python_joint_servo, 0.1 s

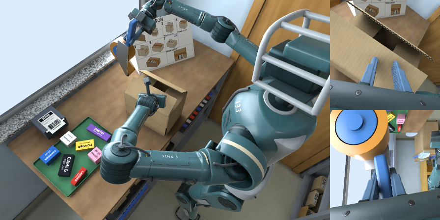R joints 95 12 -78 34 -43 76 98, 643 -3 431, 3 87 -49, -97 -9 -22, 22. L joints 107 43 -125 116 -89 14 10, 453 33 241, 28 -72 -64, -88 -45 12, 30. Torso joints 450. Base. Camera 103 549 1038, 28 -49 -82, -80 -60 9
right.servo_j([1.659, 0.214, -1.359, 0.602, -0.745, 1.319, 1.708])
right.gripper.move(0.022)
left.servo_j([1.871, 0.750, -2.176, 2.033, -1.559, 0.246, 0.180])
left.gripper.move(0.030)
torso.move(0.450)
base.move(0.000, 0.000, 0.000)

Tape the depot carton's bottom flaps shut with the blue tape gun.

right.servo_j([1.664, 0.221, -1.358, 0.614, -0.745, 1.315, 1.713])
right.gripper.move(0.000)
left.servo_j([1.934, 0.757, -2.131, 2.080, -1.633, 0.342, 0.353])
left.gripper.move(0.042)
torso.move(0.447)
